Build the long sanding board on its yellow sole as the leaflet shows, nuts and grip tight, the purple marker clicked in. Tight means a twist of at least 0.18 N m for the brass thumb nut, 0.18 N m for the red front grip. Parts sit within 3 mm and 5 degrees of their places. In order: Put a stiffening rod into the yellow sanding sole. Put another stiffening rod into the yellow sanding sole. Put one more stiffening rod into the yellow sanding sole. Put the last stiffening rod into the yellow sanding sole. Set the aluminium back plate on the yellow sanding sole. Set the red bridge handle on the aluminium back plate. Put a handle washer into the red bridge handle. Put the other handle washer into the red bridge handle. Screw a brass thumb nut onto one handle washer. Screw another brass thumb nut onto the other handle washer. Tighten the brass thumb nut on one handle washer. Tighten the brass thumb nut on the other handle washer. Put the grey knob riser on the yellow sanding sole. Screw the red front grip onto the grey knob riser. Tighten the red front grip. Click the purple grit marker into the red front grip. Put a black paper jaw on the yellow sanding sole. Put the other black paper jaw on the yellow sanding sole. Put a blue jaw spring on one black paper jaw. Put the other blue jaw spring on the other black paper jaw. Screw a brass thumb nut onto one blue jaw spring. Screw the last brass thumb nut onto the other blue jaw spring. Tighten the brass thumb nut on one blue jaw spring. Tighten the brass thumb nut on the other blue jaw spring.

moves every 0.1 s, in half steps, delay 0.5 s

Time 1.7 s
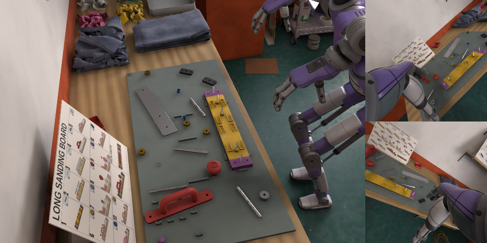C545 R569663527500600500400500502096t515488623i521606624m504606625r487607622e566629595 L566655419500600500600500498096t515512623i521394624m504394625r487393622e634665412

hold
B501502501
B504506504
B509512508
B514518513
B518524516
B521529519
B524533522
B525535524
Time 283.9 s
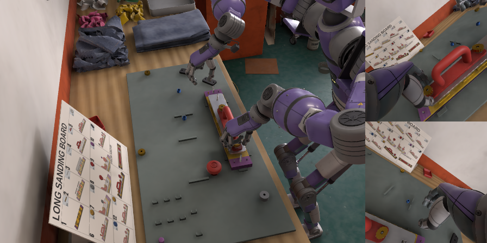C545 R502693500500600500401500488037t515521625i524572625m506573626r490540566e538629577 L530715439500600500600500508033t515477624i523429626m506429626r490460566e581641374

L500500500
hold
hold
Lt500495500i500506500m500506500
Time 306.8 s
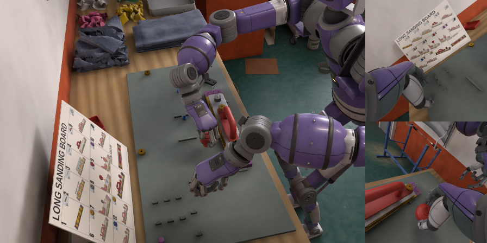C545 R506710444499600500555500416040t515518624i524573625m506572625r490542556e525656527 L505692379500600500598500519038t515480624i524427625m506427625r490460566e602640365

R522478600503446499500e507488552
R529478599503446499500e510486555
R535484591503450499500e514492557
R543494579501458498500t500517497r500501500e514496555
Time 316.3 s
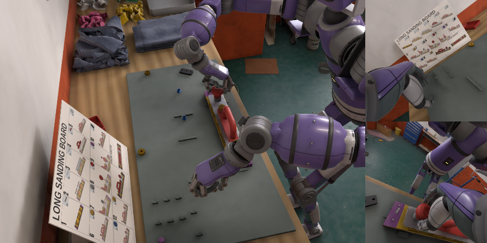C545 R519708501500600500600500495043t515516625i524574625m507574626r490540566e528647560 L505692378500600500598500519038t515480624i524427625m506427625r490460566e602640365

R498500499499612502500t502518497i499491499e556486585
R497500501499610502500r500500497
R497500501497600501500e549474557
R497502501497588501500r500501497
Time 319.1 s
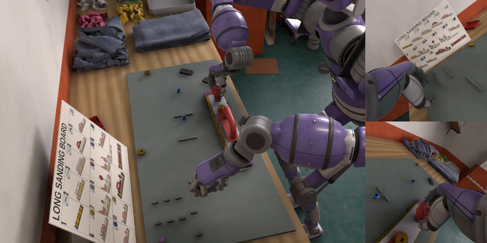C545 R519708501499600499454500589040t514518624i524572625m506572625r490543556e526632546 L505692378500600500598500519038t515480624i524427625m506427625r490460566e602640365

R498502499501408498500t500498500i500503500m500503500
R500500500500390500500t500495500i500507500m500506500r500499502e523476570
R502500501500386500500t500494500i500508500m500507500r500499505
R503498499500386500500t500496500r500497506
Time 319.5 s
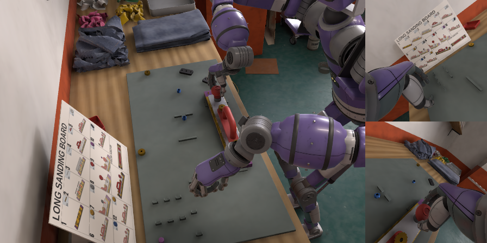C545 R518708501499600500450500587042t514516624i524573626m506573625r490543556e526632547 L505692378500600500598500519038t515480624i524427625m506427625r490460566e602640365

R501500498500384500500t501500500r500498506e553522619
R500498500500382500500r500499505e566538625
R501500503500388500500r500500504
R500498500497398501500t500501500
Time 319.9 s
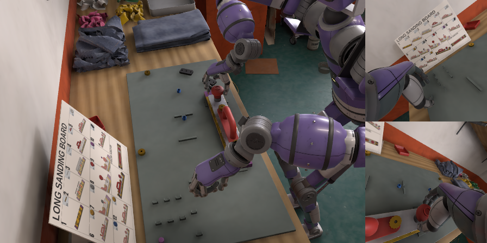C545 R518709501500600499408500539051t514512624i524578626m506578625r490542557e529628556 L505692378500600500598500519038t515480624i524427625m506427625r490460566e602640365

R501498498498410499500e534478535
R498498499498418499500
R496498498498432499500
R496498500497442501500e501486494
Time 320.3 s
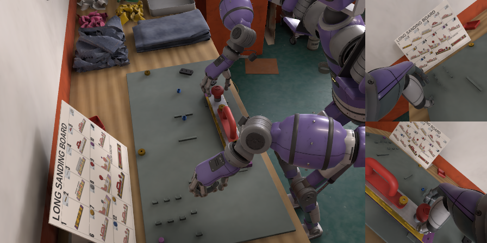C545 R518709501501600501409501458057t515511624i524583626m506582625r490540564e539631579 L505692379500600500598500519038t515480624i524427625m506427625r490460566e602640365

R496498500499446502500e498526505
R498500499500446500500e494554513
R500500500500434500500e487568505
R503500499500422500500e479572493 Le498500499
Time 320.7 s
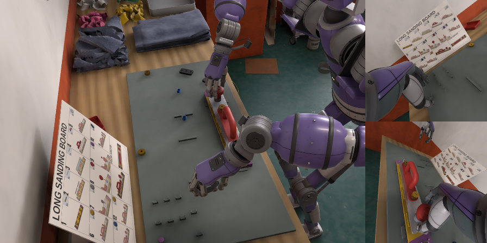C545 R519709501500600501452501412056t515511624i524583626m506582625r490540566e546628587 L505692378500600500598500519038t515480624i524427625m506427625r490460566e602639365

R503500499498410499500
R502500501498398499500
R500500500500392500500
R501500498500384500500e444512415
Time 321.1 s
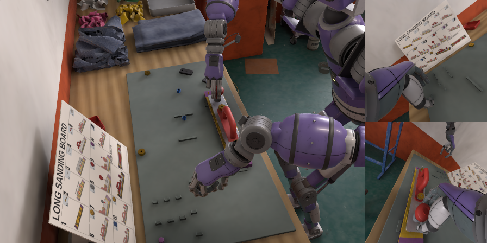C545 R518709501500600501490501401056t515511624i524583626m506582625r490540566e546631588 L505692379500600500598500519038t515480624i524427625m506427625r490460566e602640365

R501500498502386501500
R500500500502386501500e454498404
R499502502502404501500
R499500502504446502500
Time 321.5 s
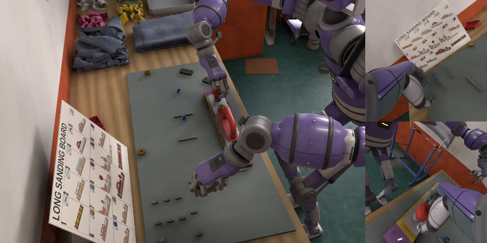C545 R519708501500600500554500416056t515511624i524583626m506582625r490540566e540643583 L505692379500600500598500519038t515480624i524427625m506427625r490460566e602640365

R499500502504480502500
hold
hold
Rt500504500i499496500m500496500
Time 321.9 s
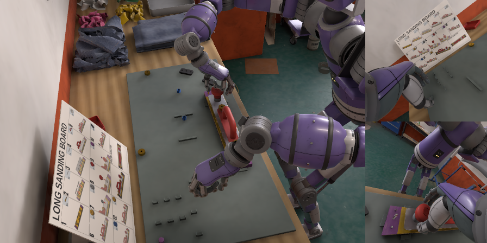C545 R519708501501600499598499482056t515511624i524583626m506582625r490540566e530645565 L505692378500600500598500519038t515480624i524427625m506427625r490460566e602640365

R498502499500502500500t500505500i499495500m500495500
Ri500495500
R500500500500502500500t500504500i500495500m500495500
Rt500504500i500495500m500495500
R500500500500504500500t500504500i500495500
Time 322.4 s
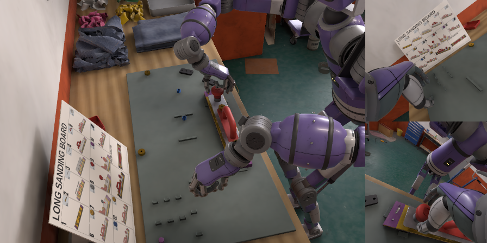C545 R519708501500600500600500498056t515511624i524583626m506582625r490540566e528645559 L505692379500600500598500519038t515480624i524427625m506427625r490460566e602640365

R500500500500510500500t500499500i500494500m500495500
R500500500500522500500t500504500i500498500m500499500
R500500500499556502500t501511498i499495499m500496499r500500498e516498542
R498500499499592502500t502519497i499493498m500494498r500500497
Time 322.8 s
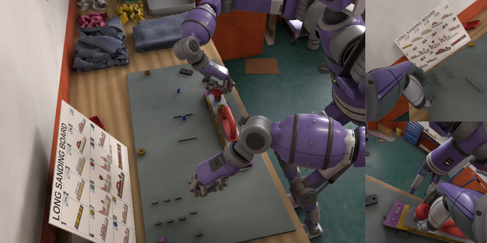C545 R519708501500600500600500497046t515516625i524577626m506577625r490540566e528645560 L505692378500600500598500519038t515480624i524427625m506427625r490460566e602640365

R498500499500612500500t502519496i499492498m500493498e542492585
R498500499500614500500t502519496i499490498m500491497r500500497
R498500499500612500500r500500497
R498500499498612499500m500491498e557482577
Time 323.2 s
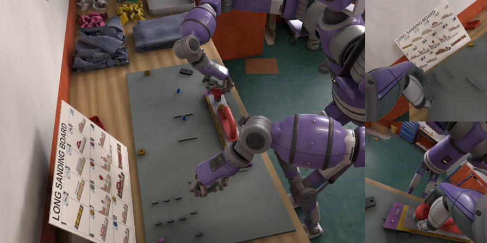C545 R519708501500600500599500489043t515516625i524573626m506573625r490540566e528645561 L505692378500600500598500519038t515480624i524427625m506427625r490460566e602640365

R499500502497598501500i498490498r500500497e545468551
R500500500497586501500
R498502499500576500500r500501497
R500502500500574500500
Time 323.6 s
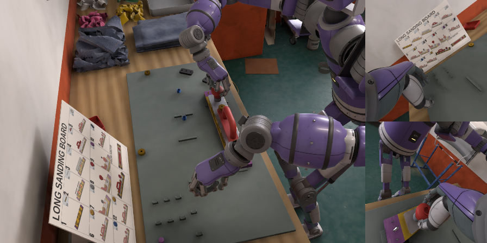C545 R519708501500600501567501426040t515519624i524573625m506573625r490540563e536644577 L505692379500600500598500519038t515480624i524427625m506427625r490460566e602640365

R500502500500572500500e510504511
R500502500498574499500r500501499
R497502501500578500500
R497502501500586500500e480518480
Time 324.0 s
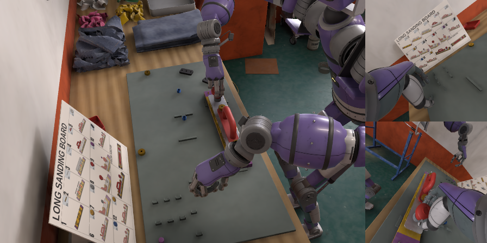C545 R518708501500600501501501400040t515518624i524573625m506573625r490540559e545639589 L505692378500600500598500519038t515480624i524427625m506427625r490460566e602640365

R497502501500594500500r500501499
R497502501500604500500e445508438
R497502501500612500500
R497502501502616501500e428510392
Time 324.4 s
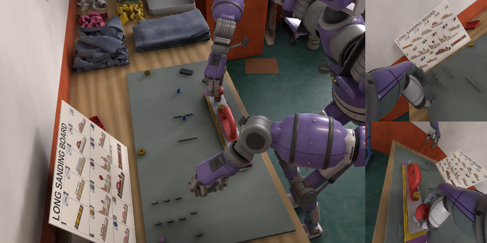C545 R518708501500600500451500413040t515518624i524573625m506573625r490541557e548638591 L505692378500600500598500519038t515480624i524427625m506427625r490460566e602639365

R497502501503614499500e437514388
R500502500503614499500e448490384
R500502500503614499500e462458386
R500502500504614500500
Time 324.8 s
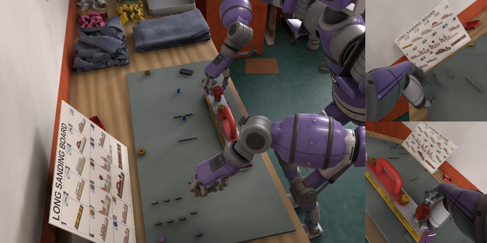C545 R518708501501600499408500462040t515518624i524573625m506573625r490543556e542641585 L505692379500600500598500519038t515480624i524427625m506427625r490460566e602640365

R500502500504596500500
R500502500503556499500t505519497
hold
hold
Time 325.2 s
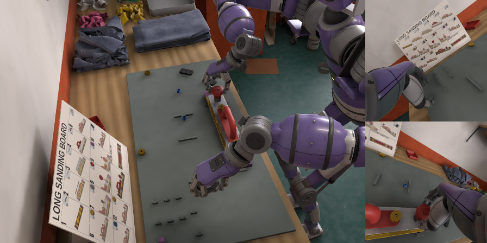C545 R518708501500600498409501542039t514518624i524572625m506572625r490543556e529642563 L505692378500600500598500519038t515480624i524427625m506427625r490460566e602640365

hold
Rt503512498i499495499m500495498
R498502499501498498500t500502500i500499500m500499500e500488496
R498502499501492498500t500499500i500501500m500501500
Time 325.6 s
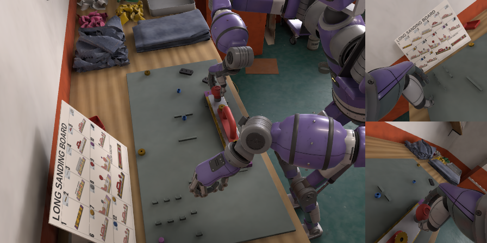C545 R518708501499600499453500588039t513518624i524572625m506572625r490543556e525641550 L505692378500600500598500519038t515480624i524427625m506427625r490460566e602640365

R500502500501480498500t500499500i500502500m500502500
R500502500501444498500t500498500i500502500m500502500
R498502499501408498500t500498500i500503500m500503500e515478549
R500500500500390500500t500494500i500507500m500508500r500499503
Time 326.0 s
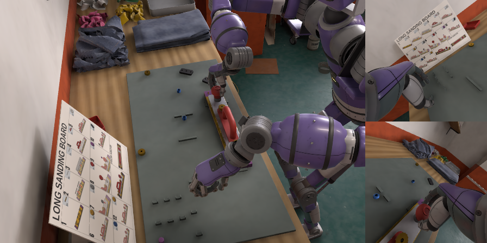C545 R518708501499600500454500589040t514518624i523572625m506572625r490543556e525641549 L505692378500600500598500519038t515480624i524427625m506427625r490460566e602640365

R500498500500386500500t501495500i500507500r500498506e535476593
R500500500500386500500t501497500r500497507
R500500500500384500500t501500500r500499506e559490611
R502500501500386500500r500500504
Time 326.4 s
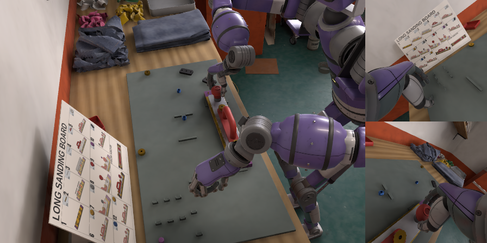C545 R518709501500600499438500578044t514515624i523574625m506574625r490543556e526638552 L505692378500600500598500519038t515480624i524427625m506427625r490460566e602640365

R500498500500386500500r500500503e566494587
R500498500498400499500t500501500
R500500500498410499500e534476531
R498500499498420499500
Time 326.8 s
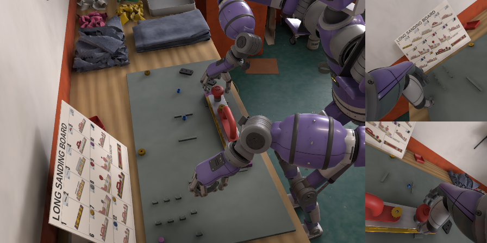C545 R518709501500600500400500509057t514510624i523581625m506582625r490541561e533634569 L505692378500600500598500519038t515480624i524427625m506427625r490460566e602639365

R496498500498432499500e505464494
R496498500498442499500e498492495
R496498498498446499500e495522502
R498500499500442500500e492548507
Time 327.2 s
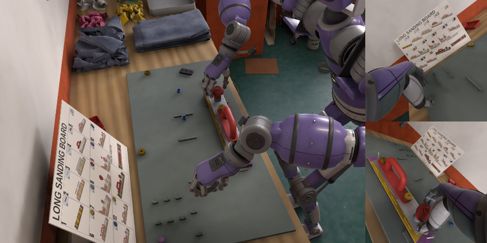C545 R519709501500600501424501435056t515511624i523582625m506582625r490540566e545633586 L505692379500600500598500519038t515480624i524427625m506427625r490460566e602640365

R500502500500432500500e487570505
R502500501500420500500e479570493 Le501500498
R502500501498410499500
R501500498498400499500
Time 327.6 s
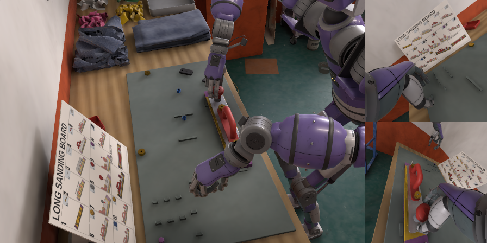C545 R518709501500600501466501406056t515511624i523582625m506582625r490540566e546627587 L505692378500600500598500519038t515480624i524427625m506427625r490460566e602640365

R501500498500388500500e445518427
R503500499500386500500
R502500501502384501500e448500406
R500502500502384501500
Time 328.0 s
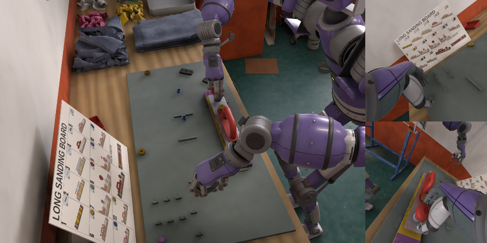C545 R518709501500600501514501401056t515511624i523582625m506582625r490540566e544639587 L505692378500600500598500519038t515480624i524427625m506427625r490460566e602640365

R499500502502408501500
R500500500502452501500e484494458
hold
R499502502502498501500
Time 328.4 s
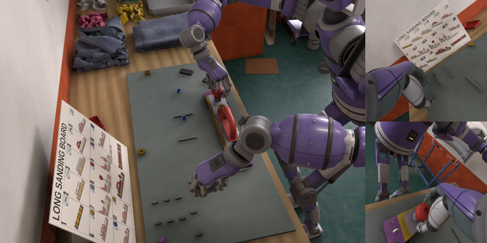C545 R519709501500600499578499438056t515511624i523582625m506582625r490540566e534645574 L505692378500600500598500519038t515480624i524427625m506427625r490460566e602640365

hold
hold
Rt500505500i500495500m500495500
hold
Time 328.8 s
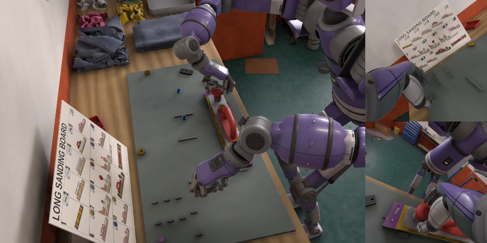C545 R519708501501600499600499496056t515511624i523582625m506582625r490540566e528645560 L505692378500600500598500519038t515480624i524427625m506427625r490460566e602640365

Rt500505500i500495500m500495500
R500500500500502500500t500504500i500495500m500495500
Rt500504500i500495500m500495500
R500500500500504500500t500499500i500495500m500495500
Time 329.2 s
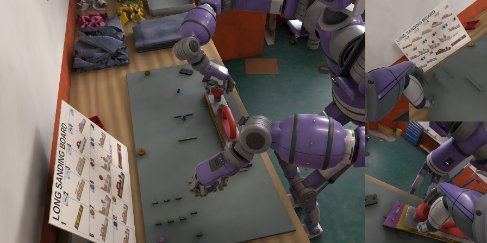C545 R519709501501600500600499497056t515511624i523582625m506582625r490540566e528644559 L505692378500600500598500519038t515480624i524427625m506427625r490460566e602640365

R500500500500510500500i501500500m500495500
R498500499500522500500t501506499i500498499m500498499
R498500499499556502500t501514498i499495499m500495498r500500497
R498500499501590503500t501519496i499492498m500493497e531496571
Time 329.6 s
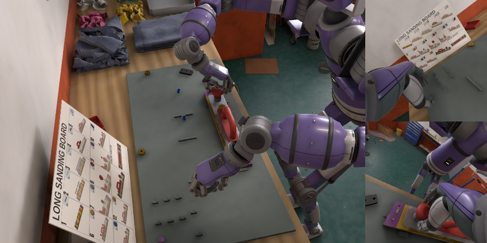C545 R519709501501600500600499497046t515516624i523576625m506577625r490540566e528644559 L505692378500600500598500519038t515480624i524427625m506427625r490460566e602640365

R499500502500610500500t501517497i499491499m500492498r500500497
R500500500498616499500t501517497i499490499m500491498r500500497e552488589
R498500499498614499500r500500497
R497500501500612500500
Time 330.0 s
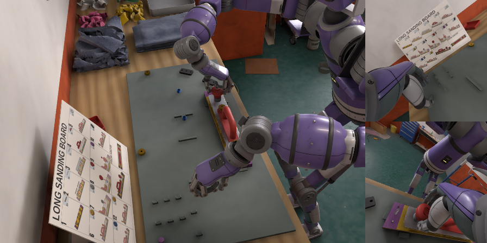C545 R519709501501600500599499488043t515515624i524574625m506573626r490540566e528644561 L505692378500600500598500519038t515480624i524427625m506427625r490460566e602640365

R497500501500600500500t502517497r500501497e544470553
R497502501499582502500
R497502501499574502500
R499502502500572500500r500501498e518486515
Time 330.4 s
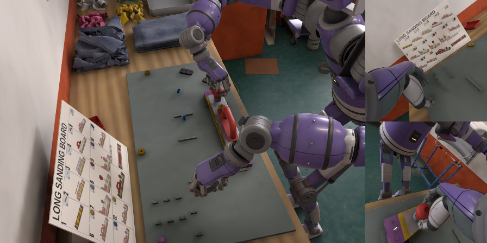C545 R519709501500600501567501426040t514518624i524573625m506573625r490540562e536643577 L505692379500600500598500519038t515480624i524427625m506427625r490460566e602640365

R500502500498570499500e514514517
R500502500500568500500e509538515 Le501500498
R499502502500576500500r500501499
R499502502500586500500
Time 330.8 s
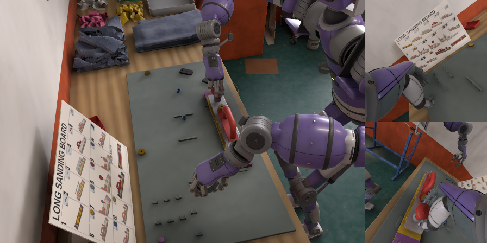C545 R518709501500600501502501400040t515518624i524573626m506573625r490541559e545638588 L505692378500600500598500519038t515480624i524427625m506427625r490460566e602640365

R497502501500592500500
R497502501502602501500
R497502501502610501500e432512414
R499502502502612501500
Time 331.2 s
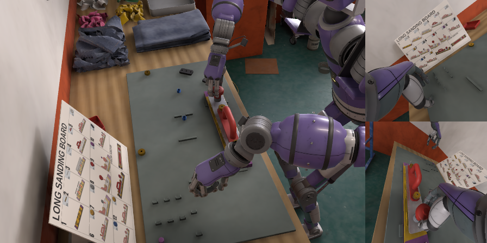C545 R518709501500600500454500411039t514518624i524573626m506572625r490542557e548640592 L505692379500600500598500519038t515480624i524427625m506427625r490460566e602640365

R499502502502616501500e433512390
R500504500503614499500e444492382
R500504500503614499500e456458385
R500502500503614499500e471434390
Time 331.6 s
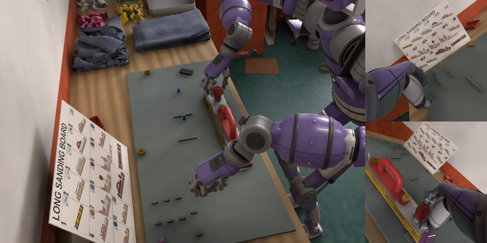C545 R518709501501600500409500459040t514518624i524572626m506572625r490543556e542645586 L505692379500600500598500519038t515480624i524427625m506427625r490460566e602640365

R500502500503602499500e484436409
R500502500503566499500t505518497m500493498
hold
hold
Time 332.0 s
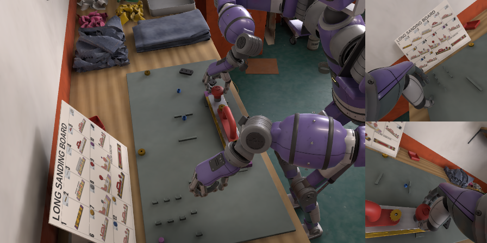C545 R518709501500600498408501539039t514517624i524572626m506572625r490543556e530646565 L505692379500600500598500519038t515480624i524427625m506427625r490460566e602640365

hold
Rt503513498i499494499m500495499e500488491
R498502499501498498500t501504500i500498500m500499500
R498502499501492498500t500499500i500501500m500501500e503478493
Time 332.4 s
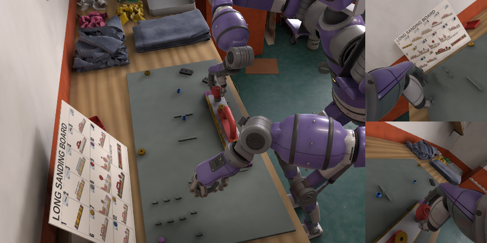C545 R518709501499600499452500588039t513518624i524572626m506572625r490543556e526635548 L505692378500600500598500519038t515480624i524427625m506427625r490460566e602640365

R500502500501480498500t500499500i500501500m500501500e504476500
R498502499503444499500t500498500i500502500m500502500
R498502499503408499500t500498500i500503500m500503500
R499500502500388500500t500494500i500508500m500507500r500499502
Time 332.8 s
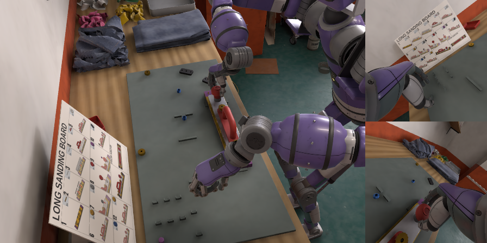C545 R518709501499600499454500589040t514517624i524572626m506572625r490543556e526634547 L505692378500600500598500519038t515480624i524427625m506427625r490460566e602640365

R501500503500388500500t501494500i500508500m500508500r500499505
R500500500500384500500t501496500r500499505
R501500498500384500500t501500500r500499506e554518622
R501498498500386500500r500499505
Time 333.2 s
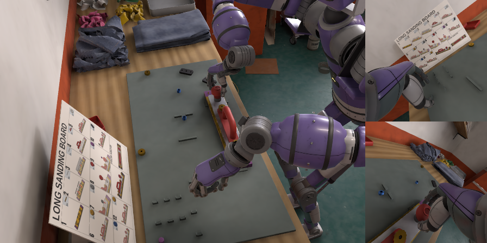C545 R518709501500600500438500578044t514515624i524574626m506574625r490543556e527630548 L505692378500600500598500519038t515480624i524427625m506427625r490460566e602640365

R500498500500390500500r500499504
R500500500498398499500t500501500
R500500500498408499500r500500501
R500500500498420499500
